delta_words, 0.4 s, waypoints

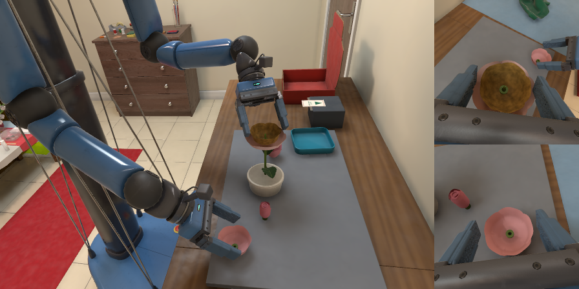R -14 533 408, 76 65 -4, -5 0 -100, 87. L 85 385 607, 15 64 -76, -98 0 -20, 87. Base. Camera 599, -5 57 82, 100 9 0

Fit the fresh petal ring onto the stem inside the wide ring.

R right 3 down 13 tipaway 0 L left 1 down 4 tipaway 0 close 28 B500500500
